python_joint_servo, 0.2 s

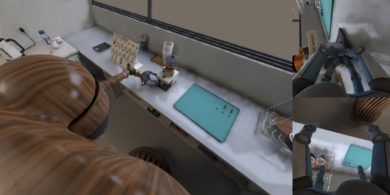R joints 102 98 -61 134 116 -104 -15, 365 -469 1302, 0 0 -100, 61 79 0, 195, tips 0 -110 179, 109 0 179, 0 109 179, -109 0 179. L joints 79 52 -91 83 116 -57 -34, 718 343 926, 43 -80 -42, -77 -7 -64, 19, tips 0 19 179, 20 0 179, 0 -20 178, -20 0 179. Torso joints 406. Base. Camera 93 41 1640, 47 33 -82, 57 -82 0
right.servo_j([1.778, 1.707, -1.067, 2.335, 2.030, -1.824, -0.266])
right.gripper.move(0.195)
right.move_thumb(0.000, -0.110, 0.179)
right.move_index(0.109, 0.000, 0.179)
right.move_middle(0.000, 0.109, 0.179)
right.move_ring(-0.109, 0.000, 0.179)
left.servo_j([1.385, 0.905, -1.587, 1.453, 2.020, -1.001, -0.599])
left.gripper.move(0.019)
left.move_thumb(0.000, 0.019, 0.179)
left.move_index(0.020, 0.000, 0.179)
left.move_middle(0.000, -0.020, 0.178)
left.move_ring(-0.020, 0.000, 0.179)
torso.move(0.406)
base.move(0.000, 0.000, 0.000)

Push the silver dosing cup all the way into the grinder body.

left.servo_j([1.373, 0.902, -1.586, 1.457, 2.012, -0.987, -0.588])
left.gripper.move(0.020)
left.move_middle(0.000, -0.020, 0.179)
left.move_ring(-0.019, 0.000, 0.179)
